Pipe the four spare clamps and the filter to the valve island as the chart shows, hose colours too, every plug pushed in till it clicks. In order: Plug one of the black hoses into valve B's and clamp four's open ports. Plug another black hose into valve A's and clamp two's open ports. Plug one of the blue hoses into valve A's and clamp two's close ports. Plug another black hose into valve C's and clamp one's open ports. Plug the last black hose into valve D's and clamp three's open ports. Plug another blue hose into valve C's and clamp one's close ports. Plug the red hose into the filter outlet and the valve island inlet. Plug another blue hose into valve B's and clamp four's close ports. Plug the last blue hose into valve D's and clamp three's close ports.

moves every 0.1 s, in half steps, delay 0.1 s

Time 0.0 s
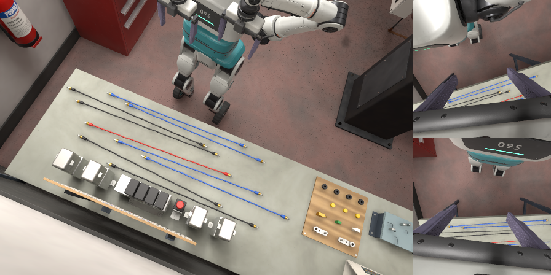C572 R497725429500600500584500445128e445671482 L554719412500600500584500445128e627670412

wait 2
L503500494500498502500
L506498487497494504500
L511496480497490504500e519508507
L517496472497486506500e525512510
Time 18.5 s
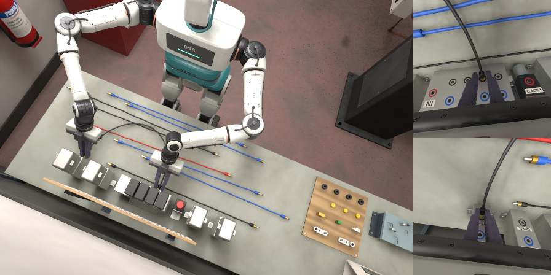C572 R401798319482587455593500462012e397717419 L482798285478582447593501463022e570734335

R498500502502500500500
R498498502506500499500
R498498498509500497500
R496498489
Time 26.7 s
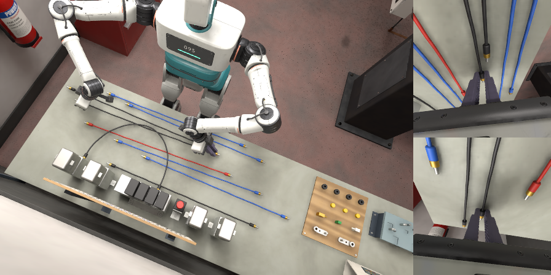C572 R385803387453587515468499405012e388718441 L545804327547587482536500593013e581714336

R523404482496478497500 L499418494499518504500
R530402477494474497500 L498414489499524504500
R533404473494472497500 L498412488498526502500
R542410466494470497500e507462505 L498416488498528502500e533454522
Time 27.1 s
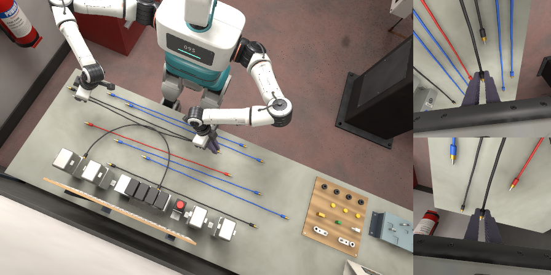C572 R391782382453588502487495401012e388712446 L544785325540588473551503586013e589705340

R553418460494470497500 L496422485499528504500e535460524
R567432452492470497500 L497430481499528504500
R578448446495470495500 L497442479497530504500
R582460443494472497500 L496452477497530504500
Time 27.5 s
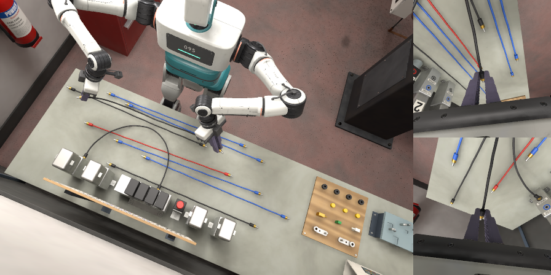C572 R406766372456589487510491401012e392704442 L544770321530588464569506572013e598698345

R587472439492474497500e527468446 L496460475499530504500
R591482438495476495500e532470440 L496466473499530504500
R591486438495476495500e534476441 L495474471497530506500
R591490440492476497500e536482443 L495482469497528506500
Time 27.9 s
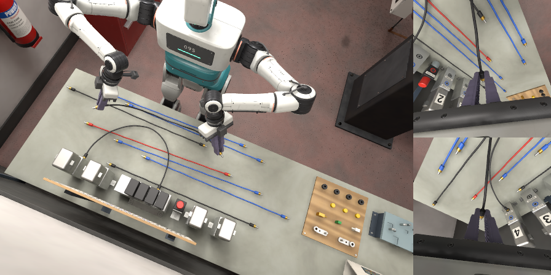C572 R426761358462589476529487405012e399698428 L543762315518589458584509554013e606698348

R591488440492476497500e538484443 L495484469497530506500
R591488438494476497500e540488444 L495484471497530506500
R591488438494476497500e544490444 L495484471497530506500
R591488440494476497500e545492449 L495486471499530504500
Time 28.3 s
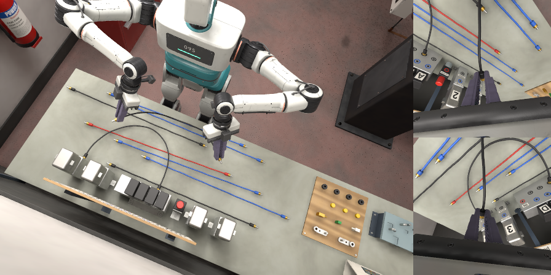C572 R446759345469589466545482412012e409694415 L542759309504588454593513533013e613701351

R593486440493474495500e546494453 L497486471499530504500
R591488440493476495500 L495486471497530506500
R591486440492476497500 L494486473497530506500
R593486440492476497500 L495490471497528506500
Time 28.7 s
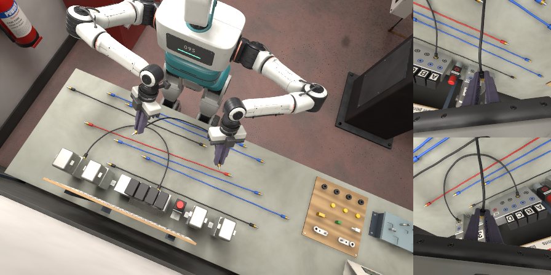C572 R467756332478588457560477423012e420694404 L541756302490588453598517510013e619705353

R593488440494476497500 L493496468497528506500
R591492440494474497500 L491508466497530504500
R589498438492474497500 L490522464499530504500
R582514434492474497500 L486540461499528506500
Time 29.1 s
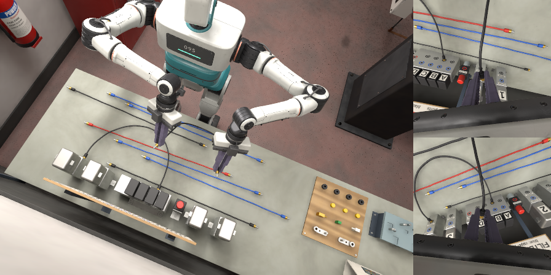C572 R487754319489586451573473437012e433696395 L539757295477587456597520488013e623710354

R572534431492474497500 L484558459497526506500
R551558433493476495500 L484572461497522504500e494522489
R526578441492478497500 L483578465498516502500e488518486
R504590450494482497500 L483580469500512502500
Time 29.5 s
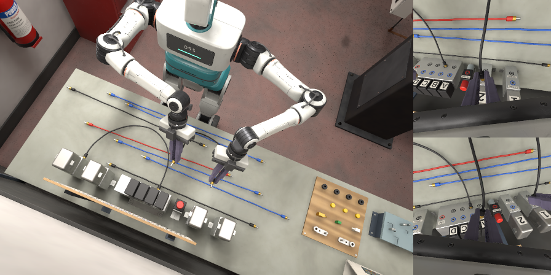C572 R499766304500584446582469452012e440706388 L535772286467586460593522472013e622715352

R491596456494484497500 L483580469500512502500
R483598457496486497500 L483580465498510502500
R479598456496490499500 L482576463498508502500
R479588456496492499500 L482566463
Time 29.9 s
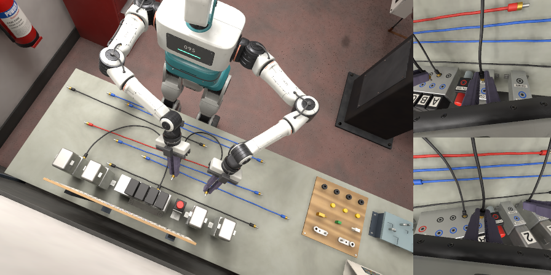C572 R497787294507583444586467462012e440720385 L532790278463585462590523464013e617721347

R479570456 L483552465
R481546467 L488534474
R490520486 L494514487
hold
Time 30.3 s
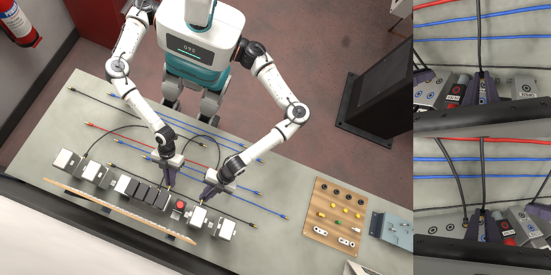C572 R494798287509582444587466464012e442728383 L529798272463585463590523464013e611724344

L500498502
hold
R498500498 L500500498500502500500
R498500489 L498500489502504500500
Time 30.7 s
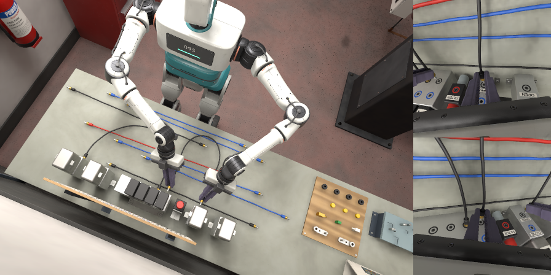C572 R494798287508582443587466464012e442728383 L529798272463585462590523463013e612724344

R495500481502498500500 L493500483502506500500
R493500479 L491500482e481496491
R493500483 L493500483
R493498483 L491498482
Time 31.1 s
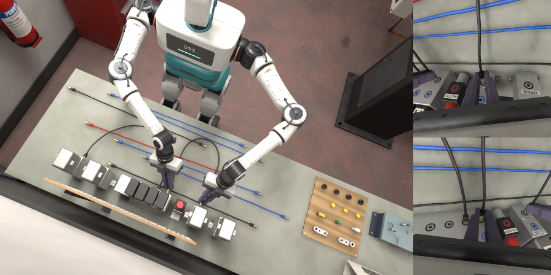C572 R493798283509583445587467464012e445730382 L528798268462585464589524461013e608724342

R491500480 L493500481
R488500474 L488500474
R487500467 L487500469
R485500465 L485500467
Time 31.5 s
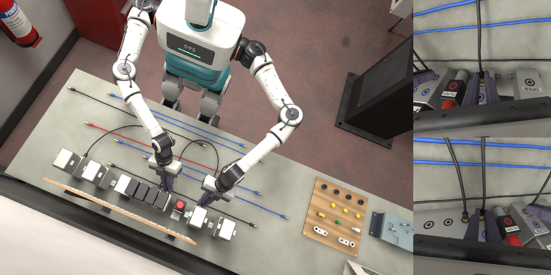C572 R492798282509584447587467464012e449731382 L527798267463586466589524461013e604725340

R482500459 L484500461
R482500459 L484500461
R485498465 L486498471
R490496476 L491498478
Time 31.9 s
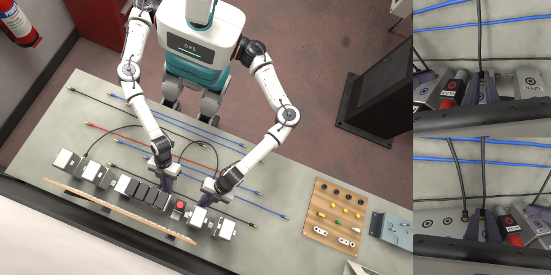C572 R492798281510585448587468464012e452732381 L526798266463587467589523461013e602726340

R494496487 L496498489
R497496495 L499498496
R500496502 L500498500
R500496502 L500498502
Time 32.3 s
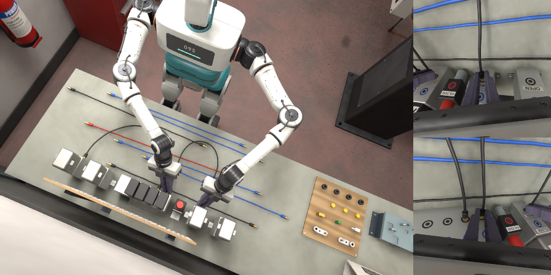C572 R492798281509583445587467464012e447731382 L526798266462586465589524461013e605725340

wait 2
L502496502
hold
R500498502 L502496502
hold
R500498502500500500500
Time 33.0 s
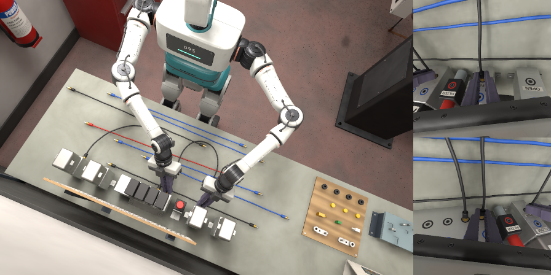C572 R492798281509583445587467464012e447731382 L526798266462585464589524461013e605725341

hold
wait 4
R500498502500500500510 L502496502500500500510
R500498502500500500509 L502496502500500500509
hold
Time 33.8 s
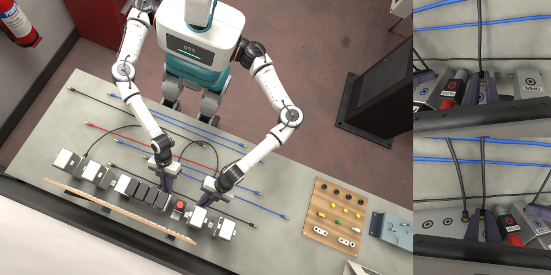C572 R492798281509583445587466465012e447731382 L526798266462585465589524461013e605725341

hold
hold
hold
R501494504 L504494503
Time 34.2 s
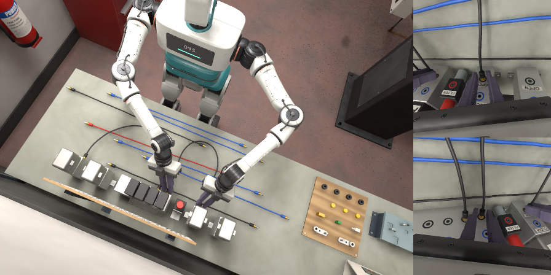C572 R492798281509583445587466464021e447731382 L527798266462585464589524461022e606725341

R501466520498502502500 L514466514
R500436536 L524436528
R505416545 L526416539
R507414546502502500500 L526414541500496500500
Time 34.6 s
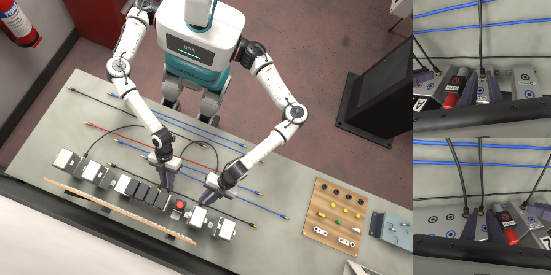C572 R492788286508582443587467464021e440722384 L530788270462585464589524461022e613721345

R492428547506514501500 L533434532502482498500
R474448548508526501500 L545460522503472494500
R458474544508532503500 L549486510503468494500
R451496539510534504500 L546504503503464494500
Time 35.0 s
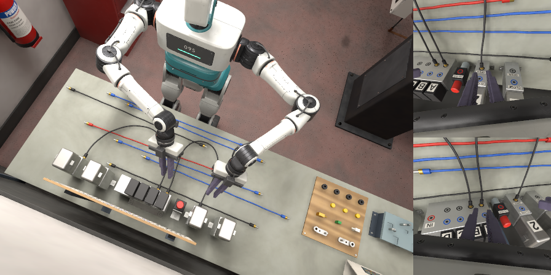C572 R488774297500584445582469452021e436711388 L539775276469586459594522475022e619717350

R450504534510536504500 L545512499503464494500e503488505
R448504534510536504500 L547512500503464494500
R448504536509534506500 L546508501503464494500
R449504536509534506500 L546510501503464494500
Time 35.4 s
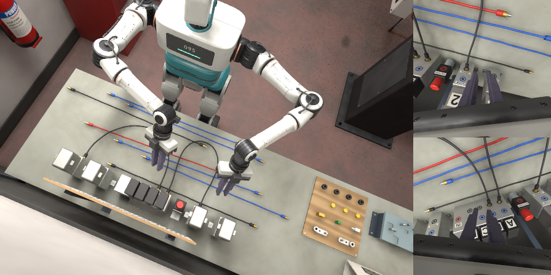C572 R477774305484587453567475430021e435708389 L549777277485588454598519503022e620715351

R449504536508536503500 L546510501503466494500
R449502536508536503500 L546510501501466492500
R451502537509534506500 L546510501501464492500
R451502537509534506500 L546510503503464494500
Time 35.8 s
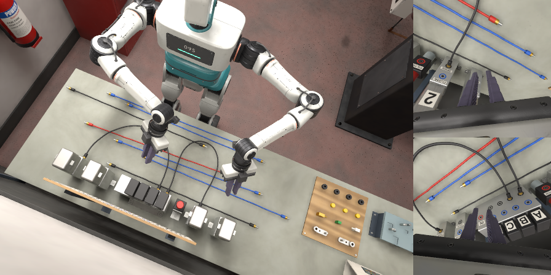C572 R466775313470589465546481413021e434706390 L559780277502589454595514529022e620715351

R451504539510534504500 L548510504503464494500
R451502539508534503500 L546510503503464494500
R451502539508536503500 L546510503503464494500
R453502537509536506500 L546510503501464492500
